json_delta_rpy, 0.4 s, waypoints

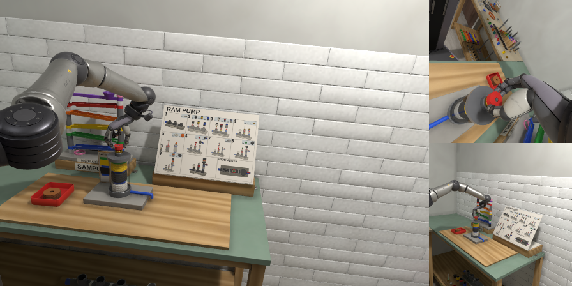R 471 -355 228, 0 0 -100, 3 100 0, 26, tips 14 20 104, 21 58 105, 6 60 105, -8 36 47. Base. Camera -521 -266 611, 85 -40 -34, -40 -91 9

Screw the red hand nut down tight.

{"arm": {"position": {"x": 2.5, "y": 0.5, "z": 0.3}, "rotation": {"roll": 0.3, "pitch": -0.3, "yaw": -62.7}, "grip": 0.14, "thumb": {"thumb_x": -0.3, "thumb_y": 14.2, "thumb_z": -3.6}, "index": {"index_x": -1.5, "index_y": -8.3, "index_z": -2.1}, "middle": {"middle_x": -0.6, "middle_y": -8.3, "middle_z": -2.4}, "ring": {"ring_x": 0.0, "ring_y": 1.0, "ring_z": -0.1}}, "base": {"forward": 0.1, "left": 0.0, "turn_left": 0.0}}
